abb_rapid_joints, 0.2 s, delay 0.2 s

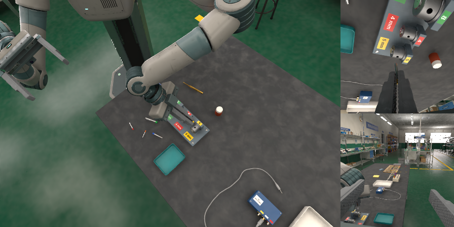R joints 40 20 -13 140 -129 75 21, 573 -49 364, 65 76 -7, 75 -65 -14, 128. L joints 100 40 -112 110 -114 103 -41, 627 359 117, 22 60 -77, -94 35 0, 5. Torso joints 653. Camera 891 339 793, -40 -7 -91, 1 100 -8
T_ROB_R: MoveAbsJ [39.7,19.6,-13.0,140.3,-129.1,74.7,20.9], vmax, fine, tool0;
T_ROB_R: g_MoveTo 128.0;
T_ROB_L: MoveAbsJ [99.9,40.0,-111.7,109.7,-114.2,102.9,-41.4], vmax, fine, tool0;
T_ROB_L: g_MoveTo 4.6;
Set_torso [653.1];

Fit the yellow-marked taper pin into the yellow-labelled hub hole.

T_ROB_R: MoveAbsJ [39.6,19.6,-13.0,140.4,-129.2,74.6,20.8], vmax, fine, tool0;
T_ROB_L: MoveAbsJ [100.2,35.1,-121.6,110.7,-119.4,104.6,-33.4], vmax, fine, tool0;
T_ROB_L: g_MoveTo 0.0;
Set_torso [654.2];
